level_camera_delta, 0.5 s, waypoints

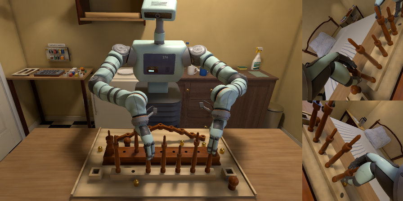R -7 478 544, 0 100 0, 35 0 -94, 22, tips 13 22 105, 20 55 106, 5 57 105. L 233 453 548, 0 100 0, 33 0 94, 24, tips 13 -20 104, 20 -57 105, 6 -58 105. Base. Camera 611, 0 42 91, 100 -1 0

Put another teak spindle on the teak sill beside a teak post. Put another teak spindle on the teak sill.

R499500500500500500494t500500500i500497499m500490500 L500500500500500500477t500495500i500508500m500508500 B500500500
